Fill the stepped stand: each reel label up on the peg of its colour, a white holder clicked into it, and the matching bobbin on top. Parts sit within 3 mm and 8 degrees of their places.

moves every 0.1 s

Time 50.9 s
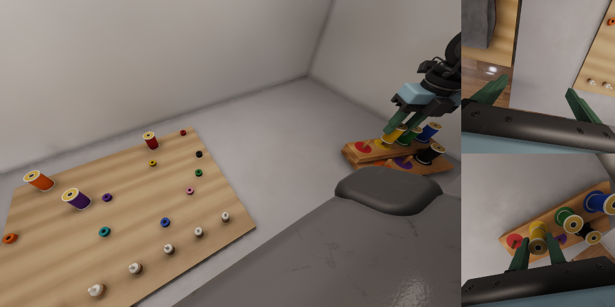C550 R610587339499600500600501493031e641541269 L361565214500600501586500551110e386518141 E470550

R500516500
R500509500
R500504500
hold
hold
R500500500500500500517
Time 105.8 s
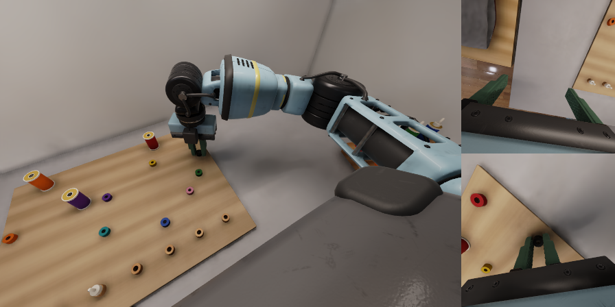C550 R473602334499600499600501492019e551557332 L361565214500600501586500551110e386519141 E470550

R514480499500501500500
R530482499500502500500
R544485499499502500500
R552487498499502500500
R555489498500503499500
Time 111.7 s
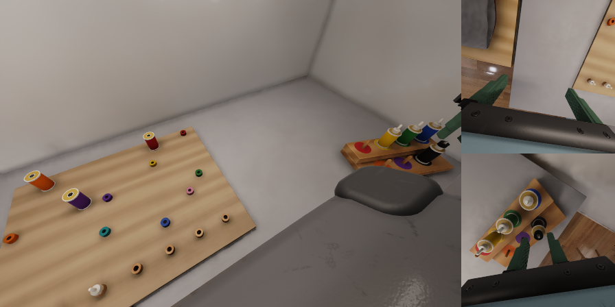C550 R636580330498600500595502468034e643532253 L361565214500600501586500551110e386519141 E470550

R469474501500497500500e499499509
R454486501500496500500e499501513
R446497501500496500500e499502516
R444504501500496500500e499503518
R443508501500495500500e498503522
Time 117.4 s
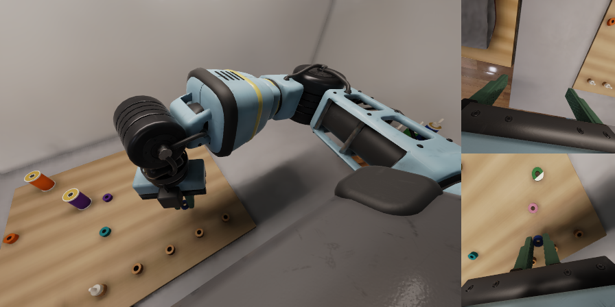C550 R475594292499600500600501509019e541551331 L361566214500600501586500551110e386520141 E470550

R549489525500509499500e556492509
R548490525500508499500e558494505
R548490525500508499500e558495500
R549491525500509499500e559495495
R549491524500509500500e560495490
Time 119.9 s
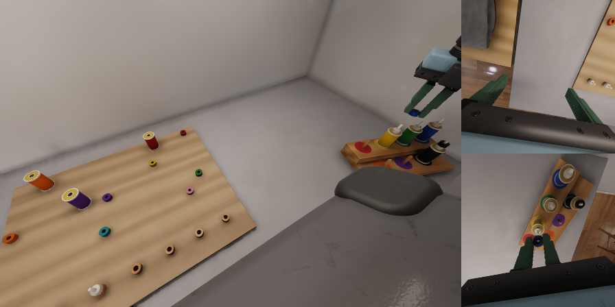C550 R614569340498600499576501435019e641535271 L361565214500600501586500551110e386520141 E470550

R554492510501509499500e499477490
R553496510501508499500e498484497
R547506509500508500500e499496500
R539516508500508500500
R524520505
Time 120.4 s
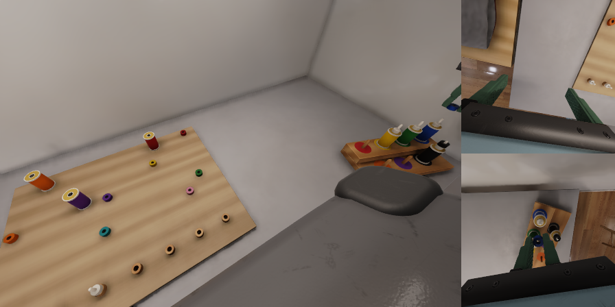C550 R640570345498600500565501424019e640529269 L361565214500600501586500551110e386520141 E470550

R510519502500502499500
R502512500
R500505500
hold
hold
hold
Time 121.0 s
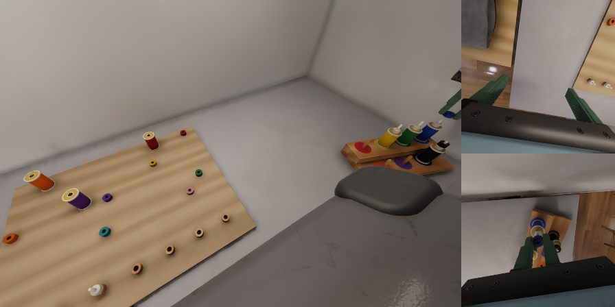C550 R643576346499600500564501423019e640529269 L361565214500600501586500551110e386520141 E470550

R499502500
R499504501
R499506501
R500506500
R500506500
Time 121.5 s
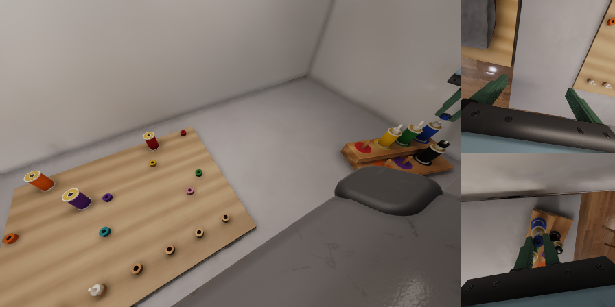C550 R642578346499600500564501423019e640529269 L361565214500600501586500551110e386520141 E470550

R500506500
R500506500
R500505500
R500505500
R500505500
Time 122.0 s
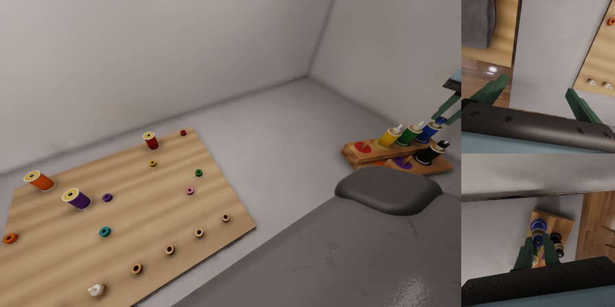C550 R642581346499600500564501423019e640530269 L361565214500600501586500551110e386520141 E470550

R500504500
hold
hold
R500501500500500500515
hold
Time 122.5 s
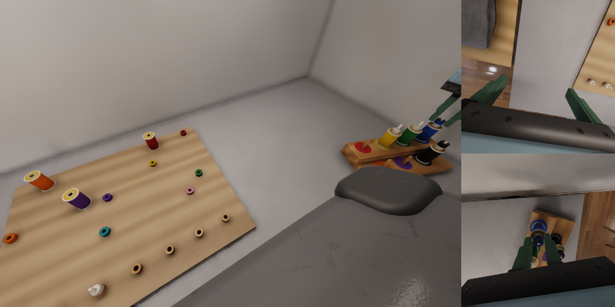C550 R642582346499600500564501423030e640530269 L361565214500600501586500551110e386520141 E470550

hold
hold
R500495500
R500484500
R496477499
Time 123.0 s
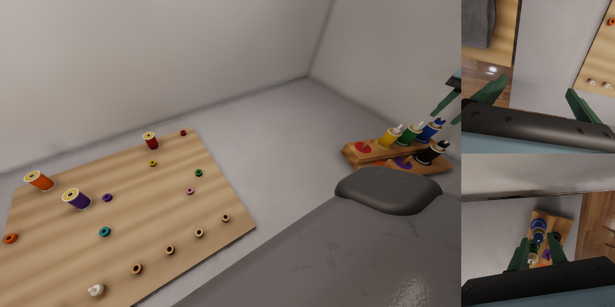C550 R642579346499600500564501423034e640529269 L361565214500600501586500551110e386520141 E470550

R485476498500497500500e500500499
R472480496500495500500e500500498
R458489494500494500500e500499498
R448497491500494500500e500499499
R445502491500494501500e500502502
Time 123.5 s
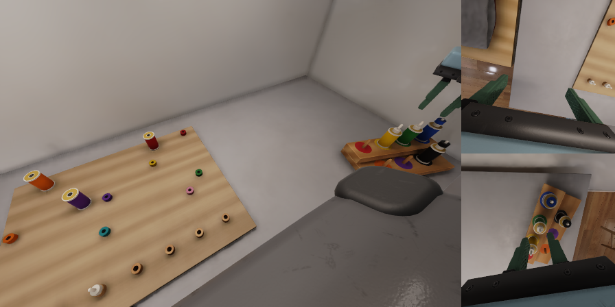C550 R622571343499600500571501429034e640528268 L361565214500600501586500551110e386519141 E470550

R445504491500493501500e499503507
R445506492500493501500e498504511
R445507491500494500500e497505515
R445507491500494500500e496507519
R445506491500493501500e494510524
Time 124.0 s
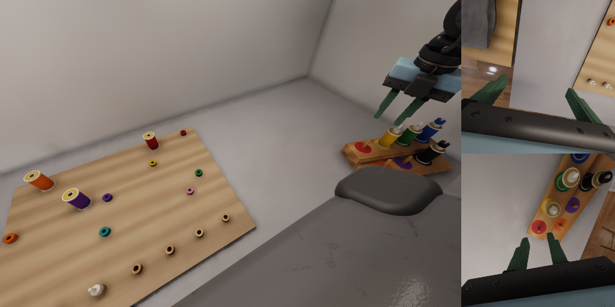C550 R593574338500600500579501438034e639531275 L361565214500600501586500551110e386520141 E470550

R445506492499493501500
R445506492499493501500
R445507491500494501500
R446507491500494500500
R446506491500493500500
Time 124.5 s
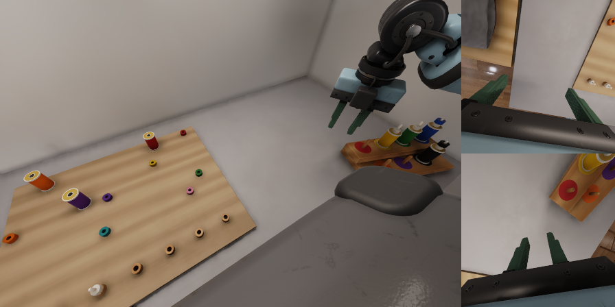C550 R563577333500600500586500449034e631540294 L361565214500600501586500551110e386520141 E470550

R445506491500493501500
R446506492500494501500e462524543
R446506491500494500500e455521542
R445506491500494500500e454513538
R445507491499493501500e455502532
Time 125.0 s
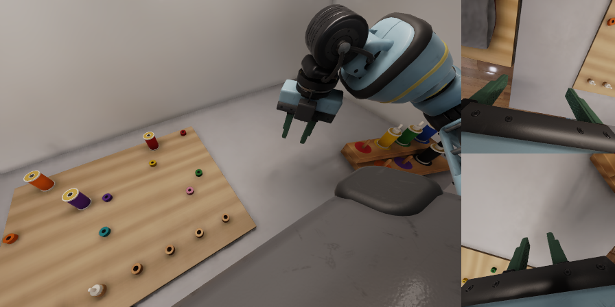C550 R534580327500600500591500459034e609552317 L361565214500600501586500551110e386519141 E470550

R446506491500493501500e455493528
R445506491500493501500e453488525
R446506491500493500500e450490522
R446506491500494500500e449488518
R446507491500494501500e448492514
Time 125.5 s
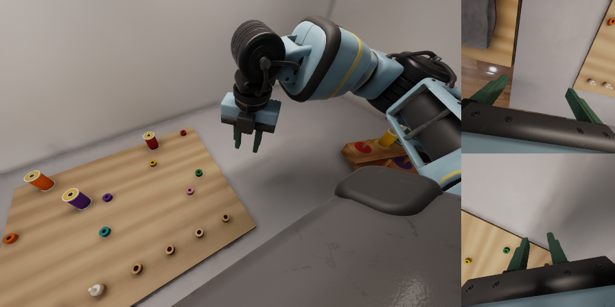C550 R504584322500600500596500471034e582547330 L361565214500600501586500551110e386520141 E470550

R446508492500493501500e447499510
R447512491500493500500e446504506
R450517492500494500500
R457524493500494501500
R468528494500494501500
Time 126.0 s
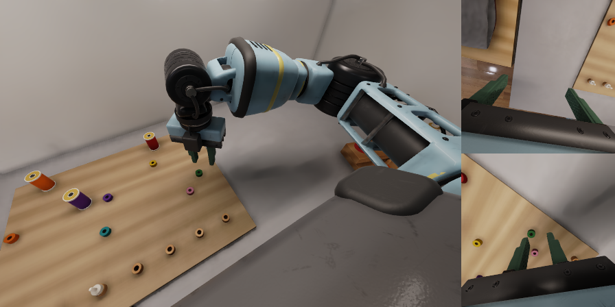C550 R478593318500600500599500483034e555549333 L361566214500600501586500551110e386520141 E470550

R483524497
R494517499
R499509500500499501500
R500504500
R500501500500500500500
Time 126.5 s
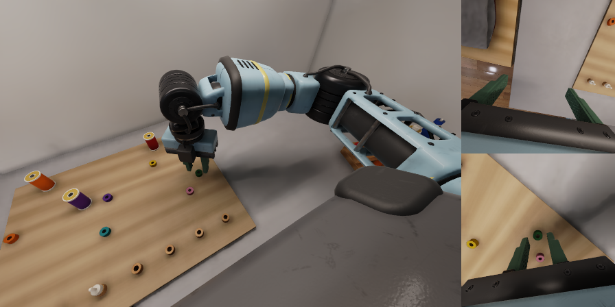C550 R475599317500600500599500485034e551553332 L361566214500600501586500551110e386520141 E470550

R500500500
hold
hold
R500508501
R500516501
R500514501
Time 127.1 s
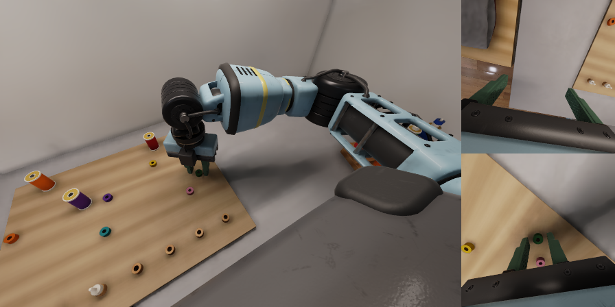C550 R475604318500600500599500485034e551555332 L361566214500600501586500551110e386520141 E470550

R500507500
hold
R500501500
R500500500500500500466
R500500500
hold
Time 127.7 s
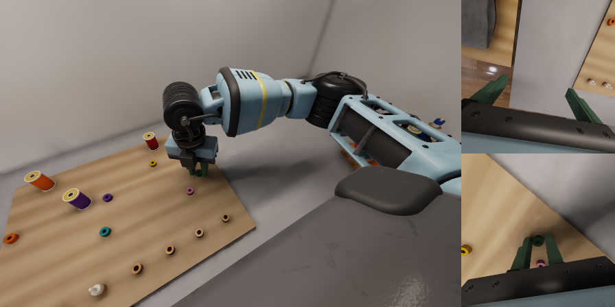C550 R475605318500600500599500485020e551556332 L361566214500600501586500551110e386520141 E470550

hold
hold
hold
R500491500
R502483501
R514480502
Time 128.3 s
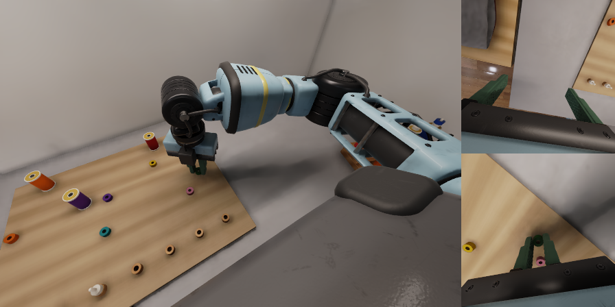C550 R475601318500600500599500485019e551554332 L361566214500600501586500551110e386520141 E470550

R529483504
R542484507500501500500
R550486509
R554488509
R555489508
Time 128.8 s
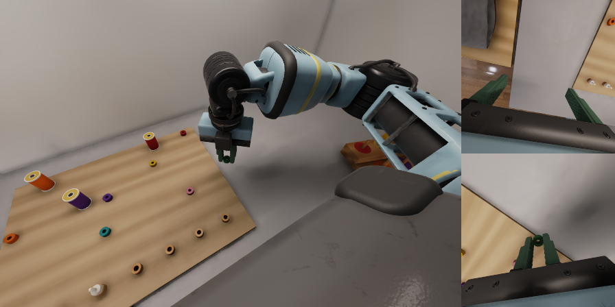C550 R498593322499600500599501484019e574551332 L361566214500600501586500551110e386520141 E470550

R556490508500501500500e557491485
R555490509e556490481
R555489509
R555489508499501499500
R555489509
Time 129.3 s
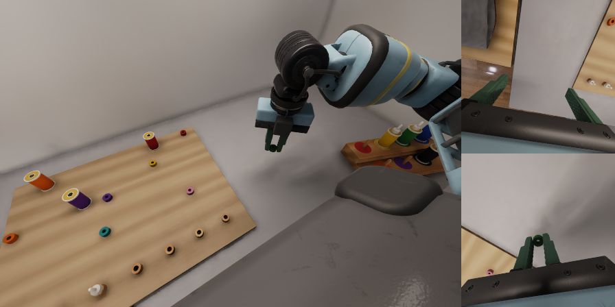C550 R528587326499600500599501483019e604546321 L361565214500600501586500551110e386520141 E470550

R555490509
R554489509
R554489509501501499500
R555490509
R555490509
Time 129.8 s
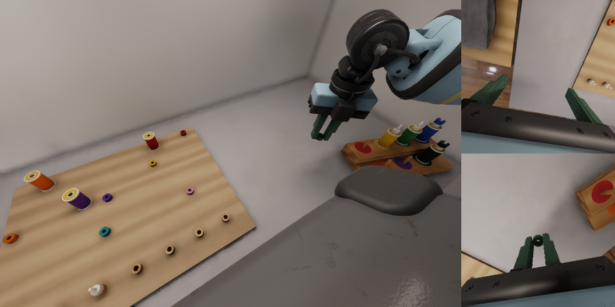C550 R557581331499600500598501482019e627543300 L361565214500600501586500551110e386520141 E470550

R555490508500501500500
R555489508e521498463
R555489509e516500467
R555489509500501499500e512500472
R555490509e509499476
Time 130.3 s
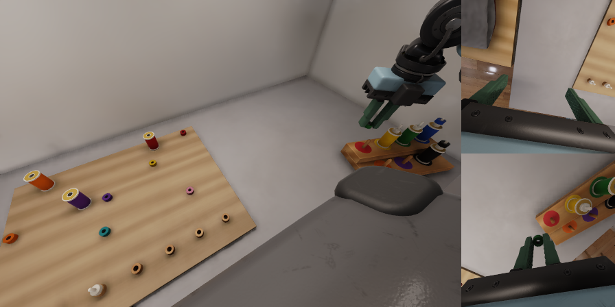C550 R587575336498600500598502481019e638541280 L361565214500600501586500551110e386520141 E470550

R554490509
R555491508e506491479
R555492508500501499500e505485480
R552497509e503487485
R547502508e502495490
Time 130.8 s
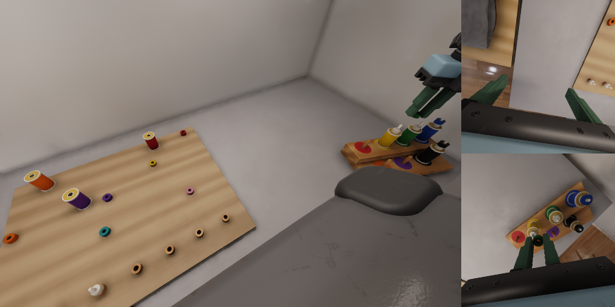C550 R616572341498600500598502480019e641536270 L361565214500600501586500551110e386520141 E470550

R533508505e501498495
R517511503
R507509502
R502504501
hold
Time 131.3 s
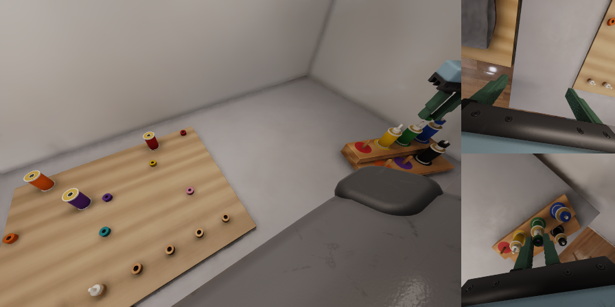C550 R626575343499600500598501480019e641536268 L361565214500600501586500551110e386520141 E470550

hold
hold
R500501500
R499503500
R499505499
R500505499
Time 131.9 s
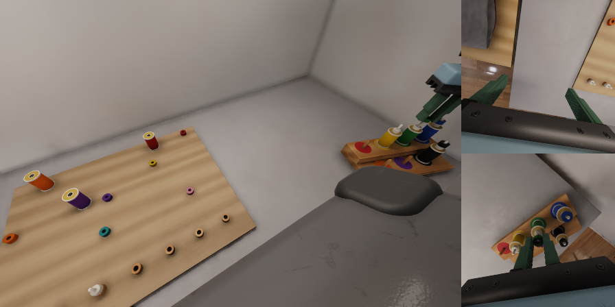C550 R626577342499600500598501479019e641536268 L361565214500600501586500551110e386520141 E470550

R500505500
R500506500
R500506500
R500506500
R500506500
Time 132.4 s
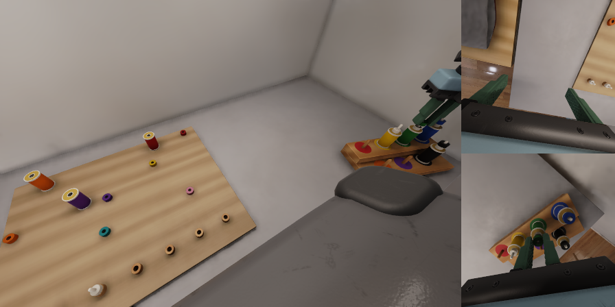C550 R626580343499600500598501479019e642536267 L361565214500600501586500551110e386520141 E470550

R500505500
R500504500
R500503500
hold
hold
R500500500500500500515
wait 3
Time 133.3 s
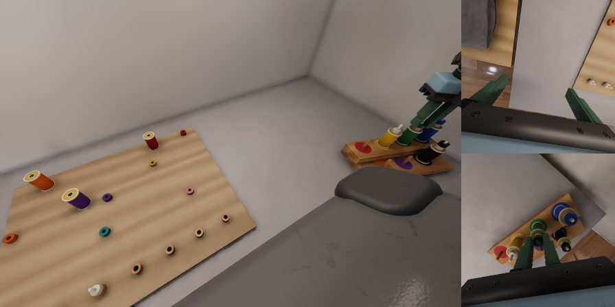C550 R626581343499600500598501479019e642536267 L361565214500600501586500551110e386520141 E470550

hold
hold
hold
hold
R500496500
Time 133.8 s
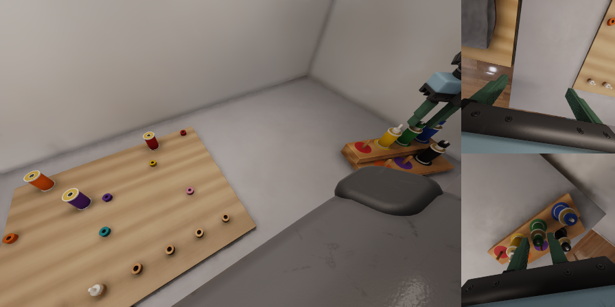C550 R626581343499600500598501479034e642536267 L361565214500600501586500551110e386520141 E470550

R500485500
R495477500
R485476499
R471481498500499500500
R457490497
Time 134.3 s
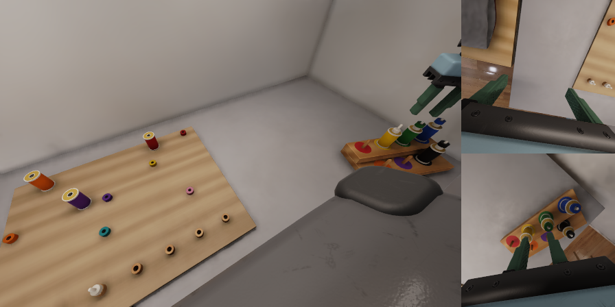C550 R617571342499600500598501480034e641535270 L361565214500600501586500551110e386520141 E470550

R448498496500499500500
R444503496500498501500
R444505495
R444507495500499500500
R444507496500499500500
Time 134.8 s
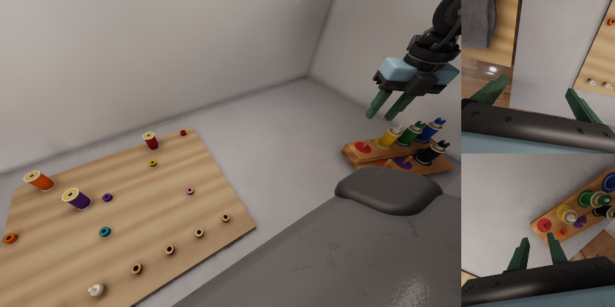C550 R587573339500600500598501483034e638536280 L361565214500600501586500551110e386520141 E470550

R445508496499498501500
R445507495
R444507495500499501500
R444507496500498500500
R445508496500498500500e468514542
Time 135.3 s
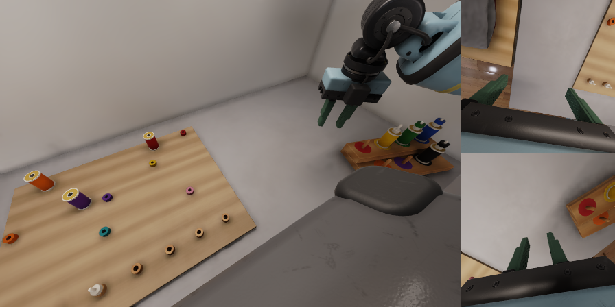C550 R557577336500600500599500486034e626543301 L361565214500600501586500551110e386520141 E470550

R445507495e464511539
R445506495500499501500
R445508495
R445508496500498501500
R444507495e453501528
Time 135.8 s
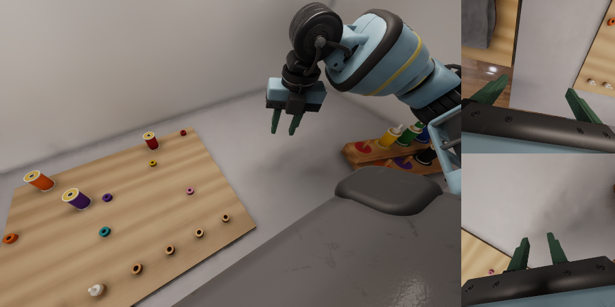C550 R527581333499600499599501488034e603550321 L361565214500600501586500551110e386520141 E470550

R444507495500499500500e454493524
R445507495500499500500e451492521
R445507495500498500500e452492517
R445507496500498501500e451495513
R445506496
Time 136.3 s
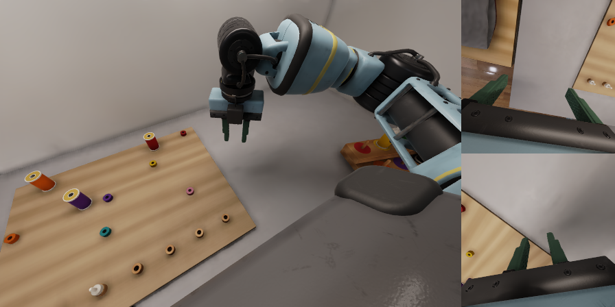C550 R497585331500600499600500490034e576547332 L361566214500600501586500551110e386520141 E470550

R446508495500499500500
R445507495500498500500
R445507495
R445507496500498501500
R445508496
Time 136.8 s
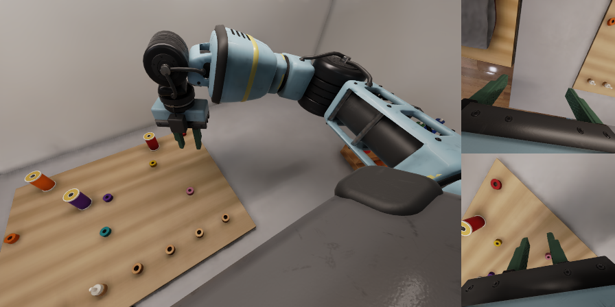C550 R468589328500600499600500493034e547548332 L361566214500600501586500551110e386520141 E470550

R445510496
R447512496501498500500
R451515496
R460518497
R476518498500499501500
